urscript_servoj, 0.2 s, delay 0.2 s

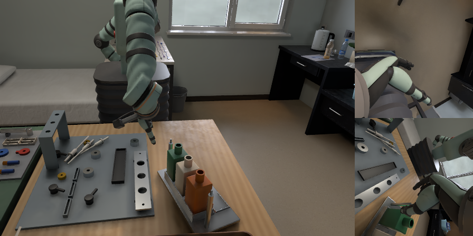R joints 31 117 -119 70 -28 103 -50, 14 -647 1070, 28 4 -96, -14 99 0, 36, tips 13 6 105, 13 73 105, 5 36 63. L joints -48 27 -19 104 97 -8 72, 145 240 812, 82 -57 -10, -7 -27 96, 81, tips 13 10 103, 18 -89 104, 3 -90 105. Torso joints 394. Base. Camera -29 -1282 1469, 16 86 -47, 99 -16 4
servoj([0.5339, 2.0438, -2.0768, 1.2241, -0.4968, 1.7917, -0.8761]) # right
rq_move(142) # right
set_thumb([0.013, 0.006, 0.105]) # right
set_index([0.013, 0.073, 0.105]) # right
set_middle([0.005, 0.036, 0.063]) # right
servoj([-0.8336, 0.4792, -0.3382, 1.8079, 1.6981, -0.1436, 1.2521]) # left
rq_move(0) # left
set_thumb([0.013, 0.010, 0.103]) # left
set_index([0.018, -0.089, 0.104]) # left
set_middle([0.003, -0.090, 0.105]) # left
set_torso([0.394])
set_base([0.000, 0.000, 0.0000])

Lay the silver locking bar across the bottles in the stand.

servoj([0.6149, 2.0791, -2.2310, 1.2996, -0.2950, 1.6812, -0.6737]) # right
set_index([0.013, 0.072, 0.105]) # right
set_middle([0.005, 0.037, 0.063]) # right
servoj([-0.8326, 0.4824, -0.3411, 1.8091, 1.6937, -0.1395, 1.2569]) # left
